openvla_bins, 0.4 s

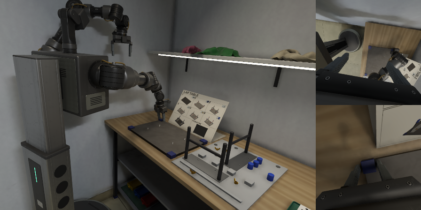R 30 114 1524, 10 91 41, 63 26 -73, 48. L -244 -342 1252, -6 96 29, 83 -11 55, 110. Base. Camera 573, 6 -96 -29

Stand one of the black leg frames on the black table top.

139 108 112 126 128 129 121 128 128 128 128 128 128 255 128 128 128
